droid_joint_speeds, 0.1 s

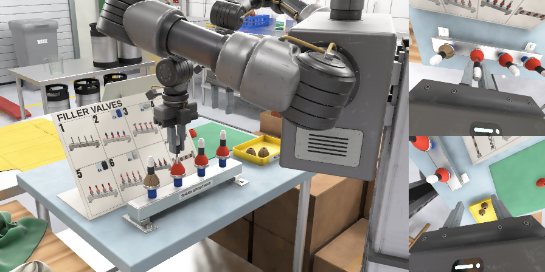R joints 119 44 -119 132 -71 10 119, 410 -294 210, 0 0 -100, 82 -57 0, 62. L joints 106 -4 -108 100 -68 13 165, 444 -23 174, 0 0 -100, -48 -88 0, 17. Torso joints 806. Base. Camera -2 928 615, 34 -87 -36, -93 -36 0

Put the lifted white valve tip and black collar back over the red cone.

[0.00, 0.01, 0.00, 0.01, 0.00, 0.00, 0.00, 0.43, -0.04, -0.01, -0.03, -0.04, 0.01, -0.03, -0.03, 0.93, 0.000, 0.000, 0.000, 0.00]
